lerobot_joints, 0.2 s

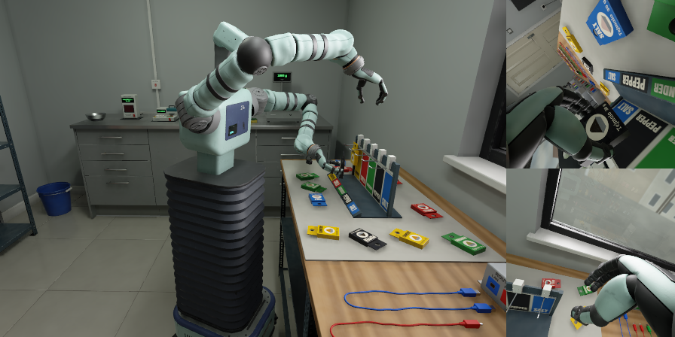R joints 123 45 -89 80 -104 69 -126, 566 12 431, 2 34 -94, 100 0 2, 34, tips 12 16 104, 18 63 105, 3 63 105. L joints 68 71 -101 131 -15 -63 44, 468 180 132, 95 20 -25, -17 98 14, 51, tips 13 -7 104, 18 -70 105, 3 -70 105. Torso joints 302. Base. Camera 650 -1030 538, -41 85 -33, 90 43 0
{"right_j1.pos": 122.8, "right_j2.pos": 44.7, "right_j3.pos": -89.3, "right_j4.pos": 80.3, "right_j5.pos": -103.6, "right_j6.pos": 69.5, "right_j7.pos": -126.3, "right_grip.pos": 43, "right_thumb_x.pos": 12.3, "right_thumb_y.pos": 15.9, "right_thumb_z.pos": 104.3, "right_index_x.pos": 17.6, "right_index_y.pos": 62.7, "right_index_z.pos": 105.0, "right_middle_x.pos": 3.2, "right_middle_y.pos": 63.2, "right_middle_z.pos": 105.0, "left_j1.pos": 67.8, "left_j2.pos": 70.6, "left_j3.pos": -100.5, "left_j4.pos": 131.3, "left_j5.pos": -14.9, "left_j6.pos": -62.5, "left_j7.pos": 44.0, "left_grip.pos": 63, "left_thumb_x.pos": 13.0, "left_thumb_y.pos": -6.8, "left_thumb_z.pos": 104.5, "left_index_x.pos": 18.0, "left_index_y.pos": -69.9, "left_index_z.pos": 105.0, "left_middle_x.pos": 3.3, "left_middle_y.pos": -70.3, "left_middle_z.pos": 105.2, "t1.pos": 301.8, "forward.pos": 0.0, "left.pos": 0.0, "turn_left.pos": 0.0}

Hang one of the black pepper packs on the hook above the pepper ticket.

{"right_j1.pos": 122.8, "right_j2.pos": 44.7, "right_j3.pos": -89.3, "right_j4.pos": 80.3, "right_j5.pos": -103.6, "right_j6.pos": 69.5, "right_j7.pos": -126.3, "right_grip.pos": 43, "right_thumb_x.pos": 12.4, "right_thumb_y.pos": 15.6, "right_thumb_z.pos": 104.3, "right_index_x.pos": 17.6, "right_index_y.pos": 62.4, "right_index_z.pos": 105.0, "right_middle_x.pos": 3.2, "right_middle_y.pos": 63.3, "right_middle_z.pos": 105.0, "left_j1.pos": 64.9, "left_j2.pos": 61.6, "left_j3.pos": -94.2, "left_j4.pos": 126.8, "left_j5.pos": -6.0, "left_j6.pos": -74.6, "left_j7.pos": 47.4, "left_grip.pos": 45, "left_thumb_x.pos": 13.5, "left_thumb_y.pos": -19.6, "left_thumb_z.pos": 103.6, "left_index_x.pos": 17.8, "left_index_y.pos": -61.5, "left_index_z.pos": 104.4, "left_middle_x.pos": 3.4, "left_middle_y.pos": -65.1, "left_middle_z.pos": 104.6, "t1.pos": 302.0, "forward.pos": 0.1, "left.pos": -0.1, "turn_left.pos": 0.0}
